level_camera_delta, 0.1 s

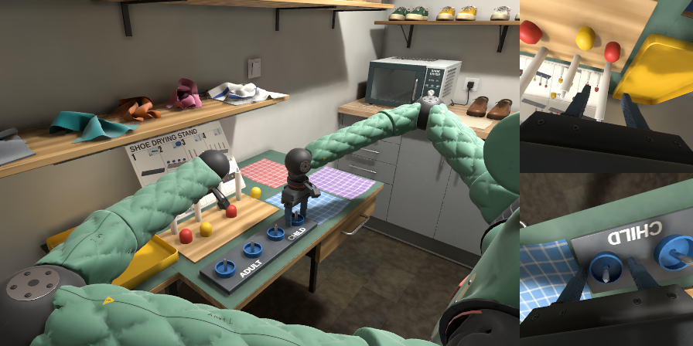R 121 613 964, 0 100 0, -67 0 -74, 72. L -219 494 857, -47 76 44, -68 0 -74, 55. Base. Camera 645, 0 42 91, 100 0 0

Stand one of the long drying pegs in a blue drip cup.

R500483501 L500500500 B500500500
